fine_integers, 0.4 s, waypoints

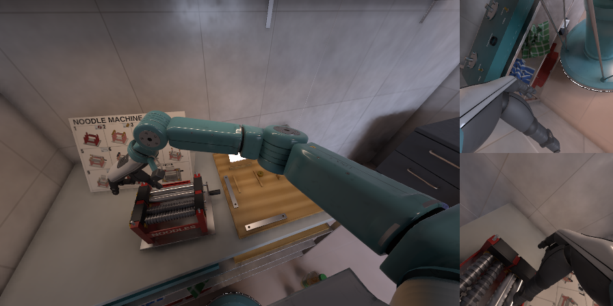R 472 159 975, 7 3 -100, 11 99 4, 72, tips 15 -12 123, 15 105 124, 6 43 76. L 25 337 610, -38 27 -89, -88 21 43, 96, tips 15 12 123, 21 -106 124, 4 -106 125. Base. Head -17 43. Camera 150 -25 1360, 69 -22 -69, -30 -95 0
47239,15898,97452,1687,30652,492,7159,1496,-1244,12292,1541,10529,12386,632,4302,7639,2500,33653,60978,17663,-23259,-6828,9600,1517,1201,12309,2120,-10568,12423,412,-10622,12529,0,0,0,-3022,7592

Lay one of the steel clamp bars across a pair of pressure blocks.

48042,13367,98253,1552,30658,494,5060,1498,283,12451,1545,8902,12309,624,4394,7388,2519,33635,60986,17663,-23259,-6828,9600,1514,1195,12310,2120,-10564,12425,412,-10618,12530,5,0,0,-3016,7590
